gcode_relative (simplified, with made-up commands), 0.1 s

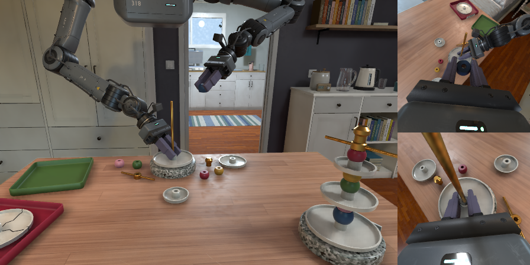R 436 24 885, 52 57 -64, 74 -67 0, 21. L 374 133 1093, 36 -68 -64, -88 -47 0, 33. Base. Camera 1161 -49 1186, -93 20 -30, 21 98 1

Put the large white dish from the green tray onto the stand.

T1 G91 G1 X0.0 Y0.0 Z0.0 A0.0 B0.0 C0.0 S33.6
T2 G91 G1 X0.0 Y0.0 Z0.0 A0.0 B0.0 C0.0 S12.0
